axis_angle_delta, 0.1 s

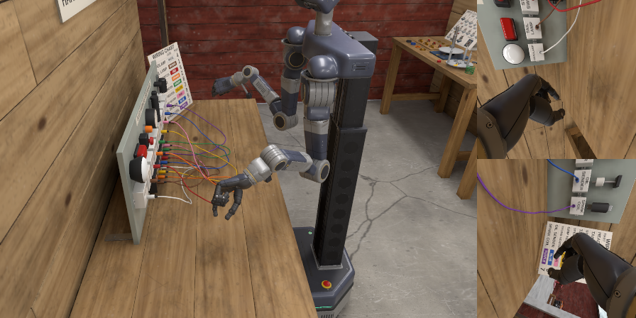R 423 -487 972, 32 -69 -64, 90 43 0, 13, tips 15 27 125, 15 66 125, 6 44 74, -10 41 66, -21 40 59. L 421 490 970, 33 69 -64, -91 43 -1, 13, tips 15 -27 124, 15 -66 125, 6 -43 74, -10 -40 66, -21 -39 60. Base. Camera 424 1415 1733, -5 -85 -52, -100 6 0

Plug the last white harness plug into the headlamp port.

done
